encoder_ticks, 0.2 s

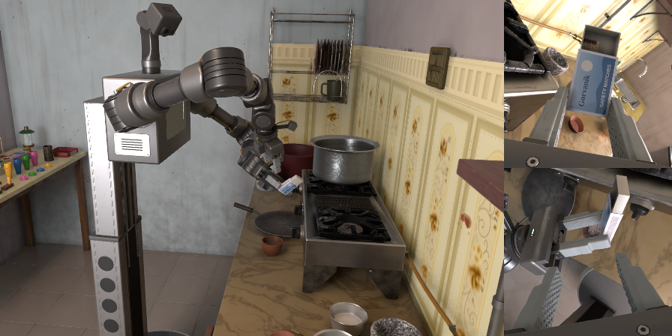R joints 114 28 -113 120 -42 5 -31, 479 -61 1210, 11 48 -87, 60 -73 -32, 55. L joints 51 33 -95 114 24 -22 -97, 513 -21 1112, 59 -80 -11, -63 -54 56, 39. Torso joints 912. Base. Camera 598 -1402 1611, -13 95 -30, 99 15 2
3346,2372,764,3414,1576,2105,1692,55,2623,2424,965,3343,2317,1795,942,39,912,0,0,2048

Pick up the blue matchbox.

3389,2328,764,3366,1533,2205,1622,55,2579,2391,962,3291,2377,1912,869,37,912,0,0,2048
